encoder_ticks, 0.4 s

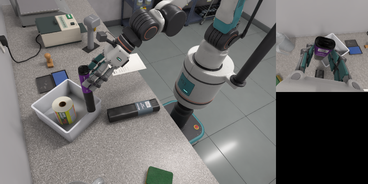R joints -6 17 121 -10 44 -150, 768 48 264, 72 -5 -69, -25 -95 -20, 55. Torso joints 141. Camera 888 479 732, -40 -51 -77, -86 50 12
1978,2246,3422,1929,2551,344,55,141

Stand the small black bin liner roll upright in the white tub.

1976,2289,3426,1828,2563,308,43,141
